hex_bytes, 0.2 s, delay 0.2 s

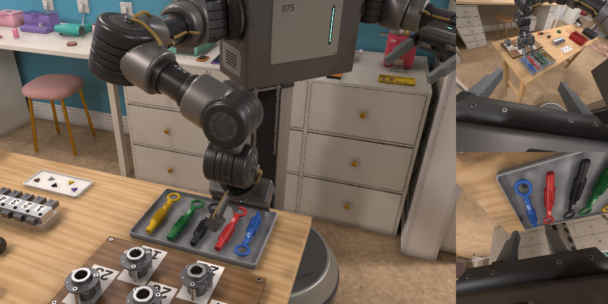R 43 530 687, 19 84 51, -94 0 35, 50. L 375 280 837, -81 47 -34, -39 -1 92, 110. Camera 622, 0 50 87, 100 0 0

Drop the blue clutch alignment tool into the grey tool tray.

7CF8027AC7F17F17F0000800800800800800800000
